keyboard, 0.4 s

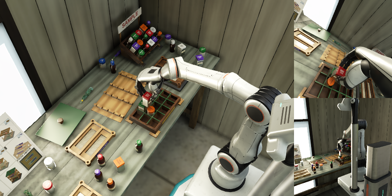R -5 1110 902, -1 100 0, -79 -1 61, 35, tips 22 38 177, 34 94 178, 9 94 178, -15 61 79, -31 60 73. Base. Camera 1288, -1 78 62, 100 1 0

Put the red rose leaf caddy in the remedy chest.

> d55 f8 w56 q4 x15 thumb 0 1 1
